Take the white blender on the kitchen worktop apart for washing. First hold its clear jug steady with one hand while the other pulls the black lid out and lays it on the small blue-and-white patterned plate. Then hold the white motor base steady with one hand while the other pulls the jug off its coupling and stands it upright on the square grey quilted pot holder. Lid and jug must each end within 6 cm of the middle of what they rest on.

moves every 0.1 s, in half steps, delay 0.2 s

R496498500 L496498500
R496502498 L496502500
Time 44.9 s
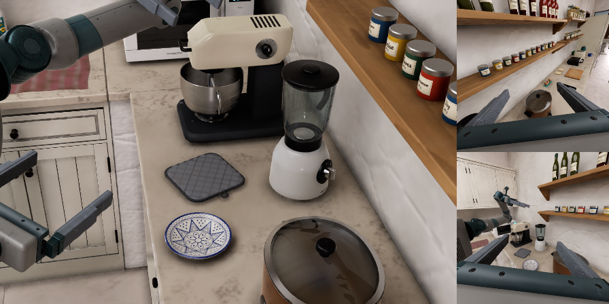C536 R444646436544511589587518455128e358703371 L487627547574533441439495421128e455663645

R496510498e502512502 L496510500e500512500
R496524498e502528502 L496524498e498526500
R496540500e502544502 L496540498e498540500
R498556500e500556502 L496556498e504558498
R498566500e496564502 L496566500e509572493
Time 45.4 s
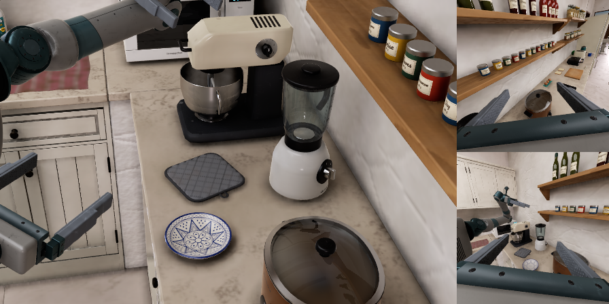C536 R443649436544511589587518455128e358706371 L487629547574533441439495421128e455666645

R498564500e498562502 L496562500e505568495
R496560498e500560502 L496558500e504562498
R496556498e500558500 L496554500e500556500
R494556499e502558500 L496556500e500558500
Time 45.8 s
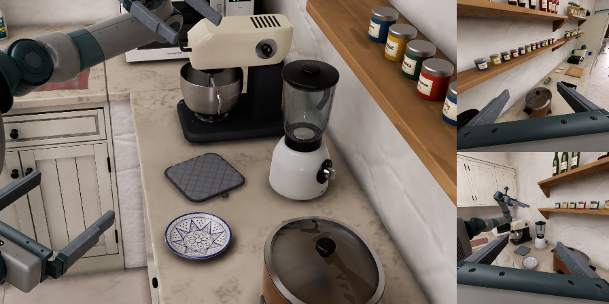C536 R444658436544511589587518455128e358716371 L487639547574533441439495421128e456676644

R496556500e502560500 L496558498e498558502
R496558500e502560500 L496558498e498558502
R498560500e502562502 L496560498e500560500
R496560500e502562502 L496558500e500560500
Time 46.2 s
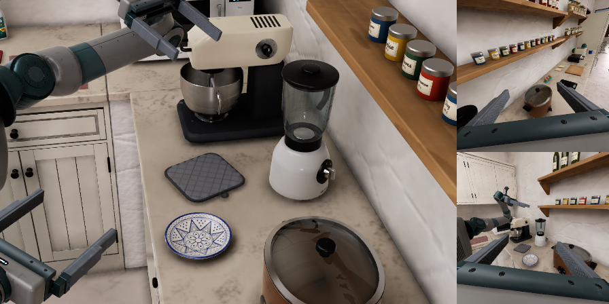C536 R444667436544511589587518455128e358725371 L487648547574533441439495421128e456685644

R496560498e502562502 L496558500e500562500
R496558498e502560500 L496556500e498558502
R496558498e502560500 L496558500e498558502
R496556500e502560500 L496556500e496556502
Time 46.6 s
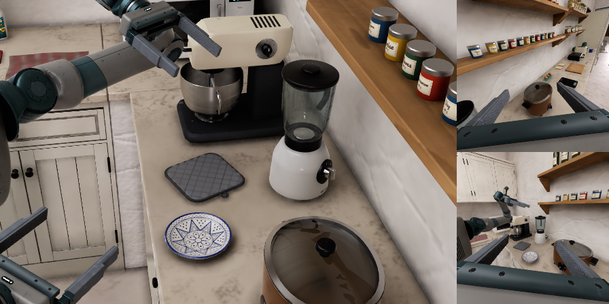C536 R444677436544511589587518455128e358734371 L487657547574533441439495421128e456695644

R496550500e504556500 L496552500e493550507
R496540500e508546499 L496540500e489536509
hold
hold
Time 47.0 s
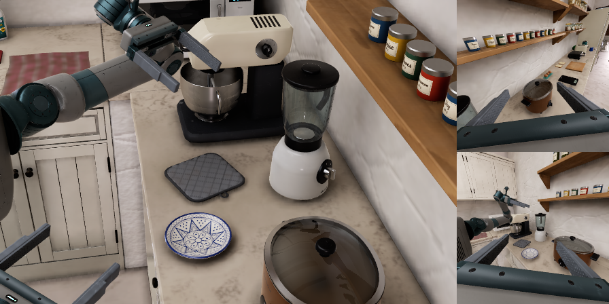C536 R444686436544511589587518455128e358742371 L487666547574533441439495421128e456703644

hold
hold
hold
L503506506500500500460
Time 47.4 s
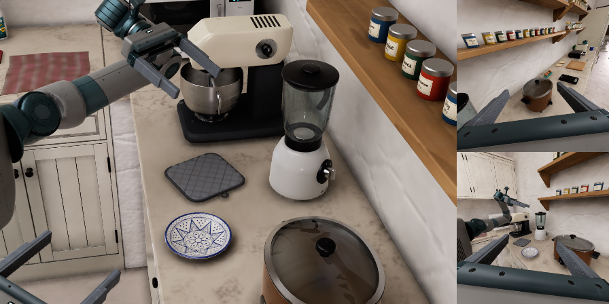C536 R443687436544511589587518455128e359744371 L487668547574533441439495421128e455704645

L508514515500500500460
R498500500 L520532532500500502460
L532548549500498504460
L544566567503498506468e533644440
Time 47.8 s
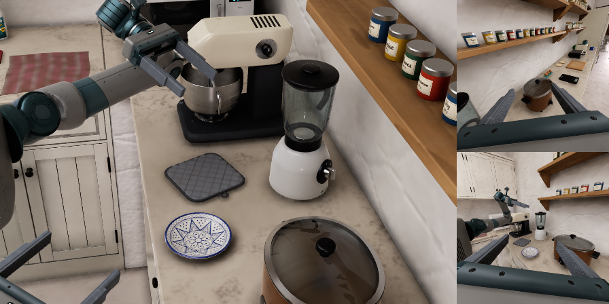C536 R443687436544511589587518455128e359744371 L488669549573533441439495421088e458709642

L554580584503496508500e499648458
L558590594505496507500e462640484
L561594601505494509500e434624508
L561596605507492509500e415602526
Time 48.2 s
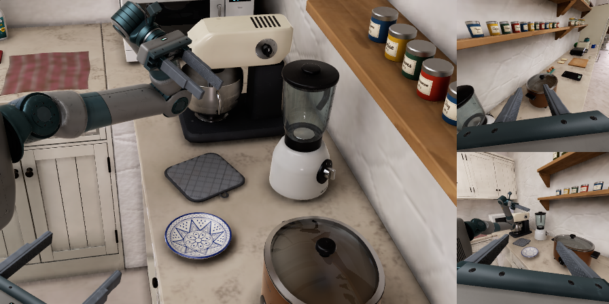C536 R444688436544511589587518455128e359744371 L496680559573536441439494421056e460731634

L561594605509490511500e413584531
L563594605509488511500e422570523
L563592605512488513500e424554525
L563592605512486513500e434544520
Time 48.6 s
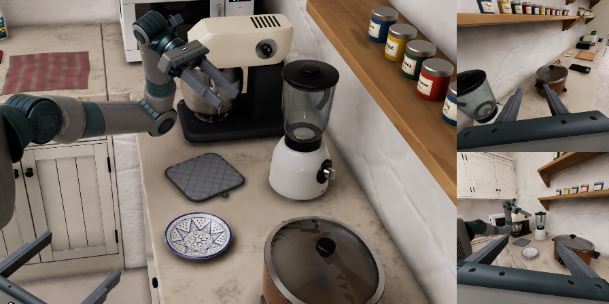C536 R444687436544511589587518455128e359744371 L506695575573542445442493419056e448746638

L561592607514486514500
L560592610514484514500
L560592610516484516500
L562590609518482518500
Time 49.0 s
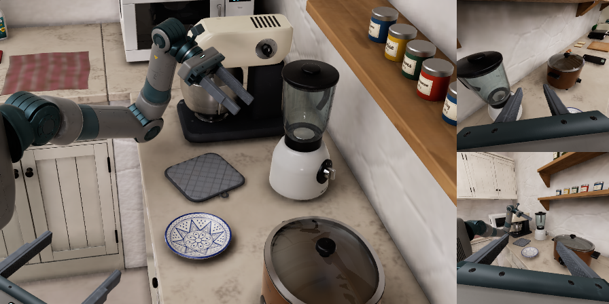C536 R444688436544511589587518455128e359744371 L517709591572550453448494415056e439753640

L562590611521480520500
L560590614523478521500
L558588614523476523500
L558588616525472525500
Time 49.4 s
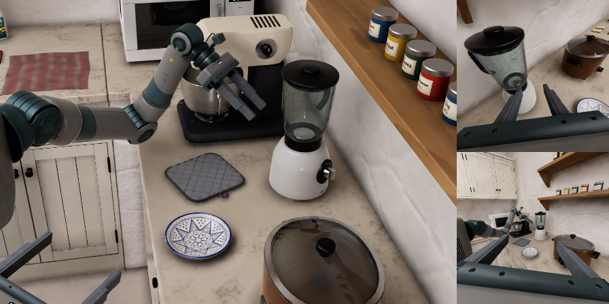C536 R444688436544511589587518455128e359744371 L527723608571561464457498410056e436754642

L556584616529470525500
L554580614531470526500
L550574611531470526500
L542562600529470525500
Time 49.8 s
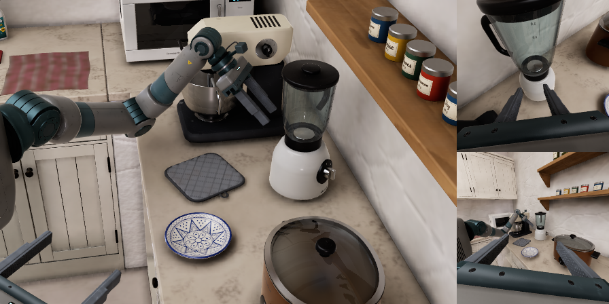C536 R444688436544511589587518455128e359744371 L537738627564575486471507405056e435749645

L534552584527474521500
L524536564520478516500
L515522544516486512500
L509510525
